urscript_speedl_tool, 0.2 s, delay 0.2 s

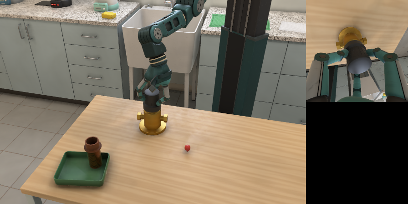R -10 598 930, -19 96 19, -69 -27 67, 51, tips 0 -33 151, 30 17 151, -30 17 151. Base. Camera 1603, -1 55 83, 100 1 0

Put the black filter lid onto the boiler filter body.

speedl(in_tool([0.004, -0.002, 0.003, 0.00, -0.36, 1.22]), a=5)
rq_move(191)
set_thumb([0.000, 0.000, 0.000])
set_index([0.000, 0.000, 0.000])
set_middle([0.000, 0.000, 0.000])
set_base([0.000, 0.000, 0.00])
